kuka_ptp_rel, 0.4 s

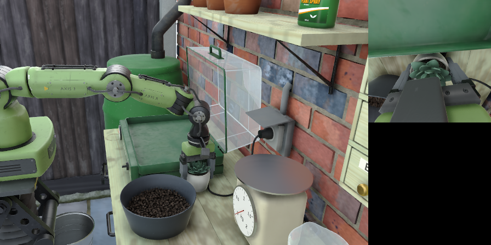R joints 9 83 6 36 12 60 -116, 579 -90 41, 0 0 -100, 99 10 0, 83. Torso joints 338. Camera 285 -980 619, 25 89 -38, 96 -26 1

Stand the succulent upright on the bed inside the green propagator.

PTP_REL {A1 0.16, A2 -6.10, A3 -0.03, A4 4.66, A5 0.25, A6 1.44, A7 0.13}
GRIP(79.2)
